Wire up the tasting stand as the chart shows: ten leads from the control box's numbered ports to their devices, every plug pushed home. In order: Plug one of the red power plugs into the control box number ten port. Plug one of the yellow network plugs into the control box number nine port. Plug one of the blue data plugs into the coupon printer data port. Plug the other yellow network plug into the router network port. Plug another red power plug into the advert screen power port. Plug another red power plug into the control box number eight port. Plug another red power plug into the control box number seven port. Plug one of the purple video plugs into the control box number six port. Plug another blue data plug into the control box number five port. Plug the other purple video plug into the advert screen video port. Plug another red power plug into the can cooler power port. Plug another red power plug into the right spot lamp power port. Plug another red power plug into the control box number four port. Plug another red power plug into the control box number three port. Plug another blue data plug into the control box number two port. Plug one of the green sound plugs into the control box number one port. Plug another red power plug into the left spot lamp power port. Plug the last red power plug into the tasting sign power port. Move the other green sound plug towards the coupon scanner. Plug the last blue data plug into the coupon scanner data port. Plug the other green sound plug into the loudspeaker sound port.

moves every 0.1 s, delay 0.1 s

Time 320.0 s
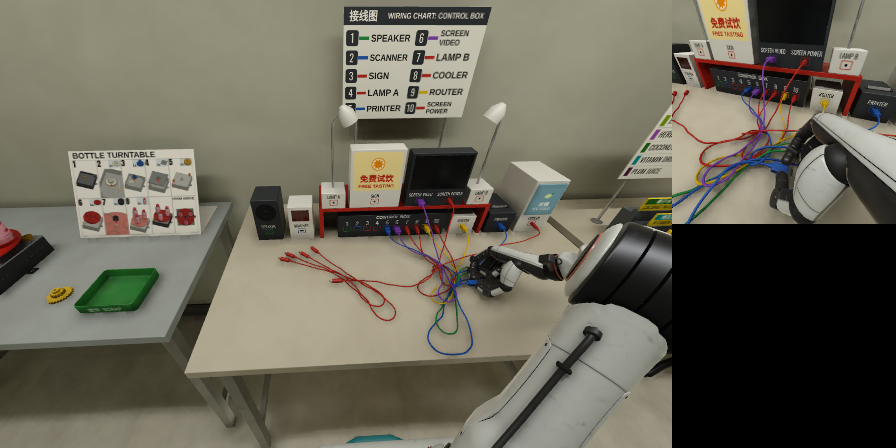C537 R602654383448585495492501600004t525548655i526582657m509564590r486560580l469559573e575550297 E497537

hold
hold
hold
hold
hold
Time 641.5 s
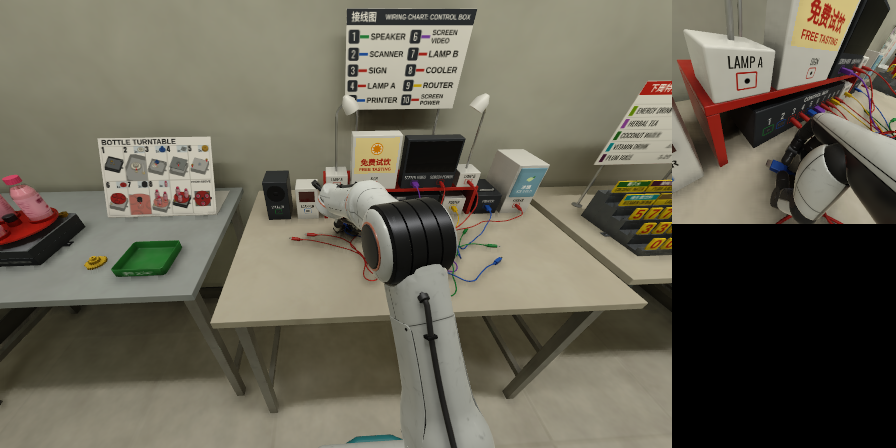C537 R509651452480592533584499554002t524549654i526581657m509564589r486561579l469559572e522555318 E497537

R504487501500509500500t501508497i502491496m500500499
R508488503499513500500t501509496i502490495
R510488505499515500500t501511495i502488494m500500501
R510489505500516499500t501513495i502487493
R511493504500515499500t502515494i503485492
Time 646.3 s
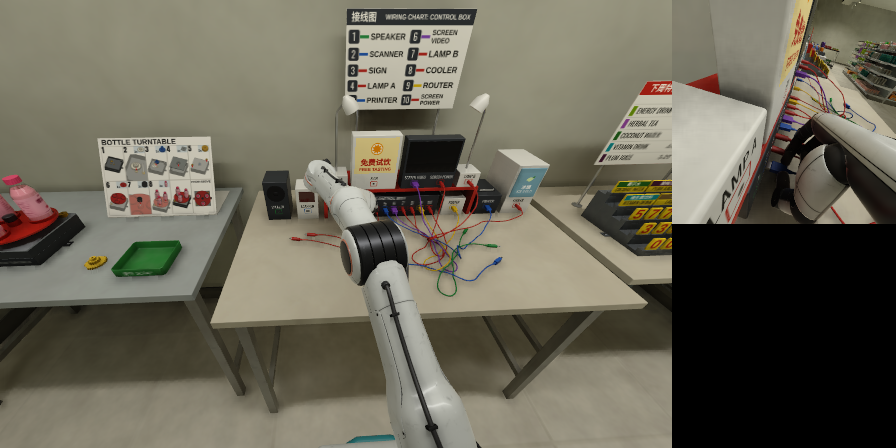C537 R522645463504592539600497496002t523549654i526581658m509564588r486561579l469559572e515577337 E497537

Ri502490495
R502500500499501500500m500500501l501499500
R502499501
R501499502t502511496i502489494
R501500502t502513495i502487493
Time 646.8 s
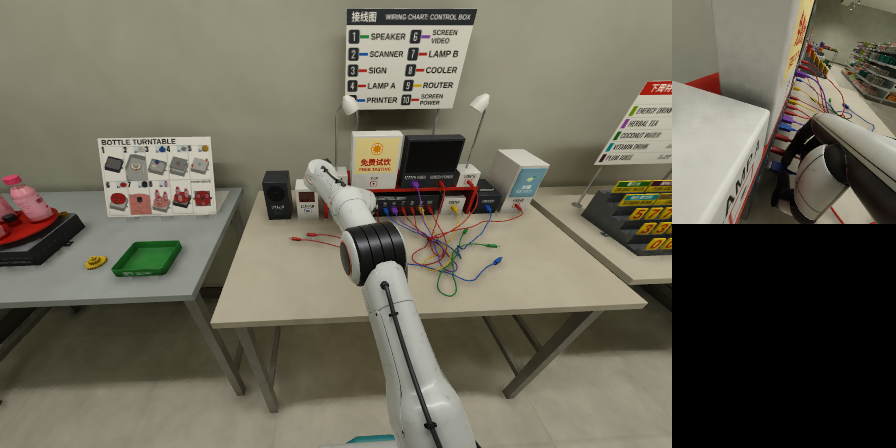C537 R522645463505593538600496495002t523549655i526581658m509564588r486561579l468560572e515579337 E497537

R501500503t503515494i503485492l501500501
R501499499500500500500t503517493i503483491
Rt503518491i504482489
hold
hold
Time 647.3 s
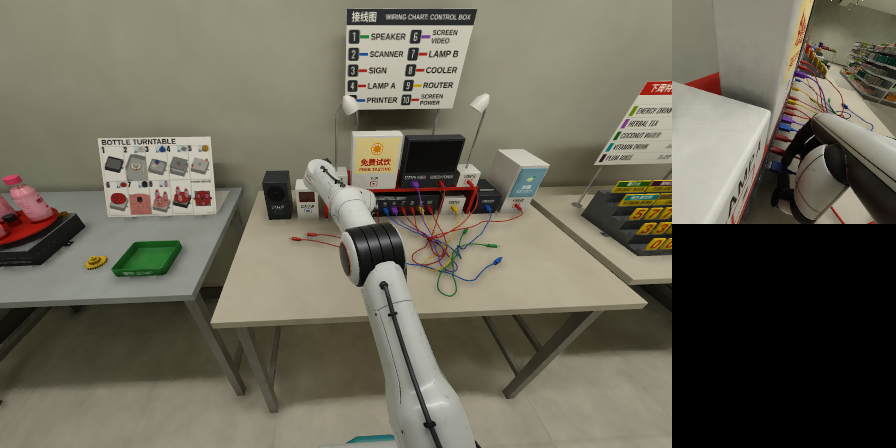C537 R522645463506593537600496495002t523549655i526581658m509564589r486561579l469559572e515579338 E497537

Rt503518492
hold
Rt503519491i499481489
R500499500499499501500t503520491
R500498498498498501500
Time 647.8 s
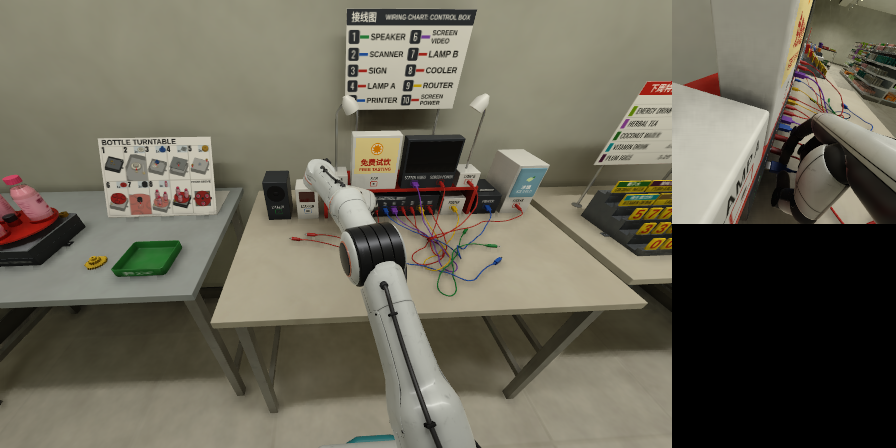C537 R522645463506592538600496495002t523550654i530581657m509564589r486561579l469559572e515579338 E497537

R500496495496498501500t504518492i503482490
R500494492495498501500t503513495i502486493m500501499l500501499
R500496493495498501500t503509497i501490495r500501499
R500498496m500500499
Rl501499500
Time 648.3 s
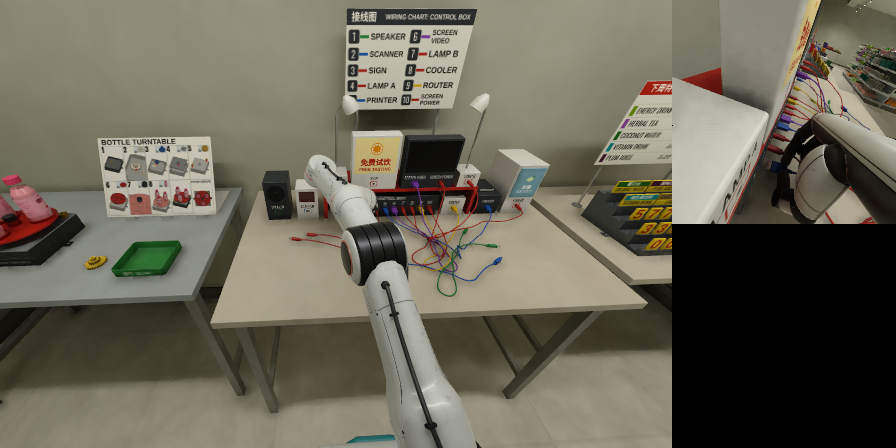C537 R522644461503595532600497498002t523550654i526581658m509565588r486561579l468560572e515578337 E497537

Rm500499500l501499501
hold
R501499501
R501499504
R502500506m500500501r500499500
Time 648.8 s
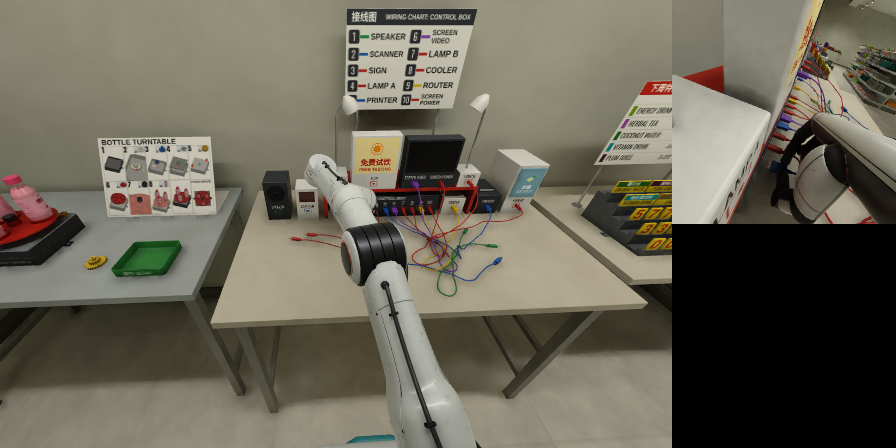C537 R522644461503595530600497499002t524549655i527581658m509564588r486562579l469560572e515579338 E497537

R501499505
R501499503
R500498503
R501500502
Rt502511495i501488494
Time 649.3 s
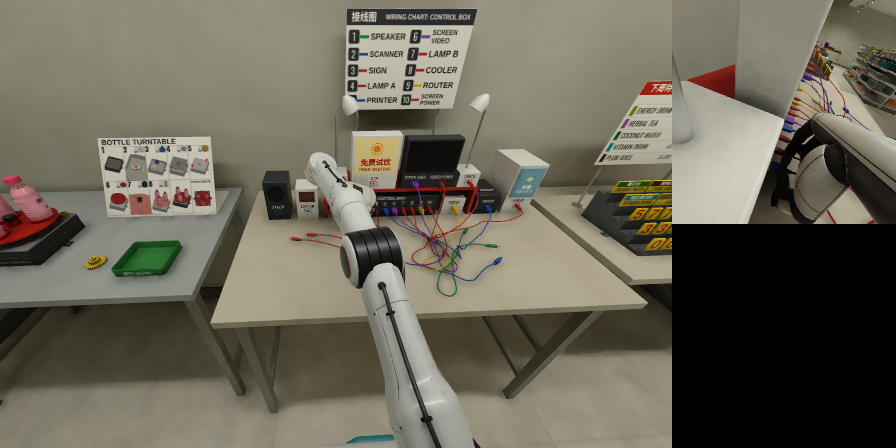C537 R522644463503595530600497498002t524549655i527581658m509564589r486561579l469559572e515583340 E497537

Rt502513494i501487492
Rt502515493i502485491
Rt503517492i503483490
R500499500501502500500t504519491i504481489
R499499500503506501500t504520490i504480488
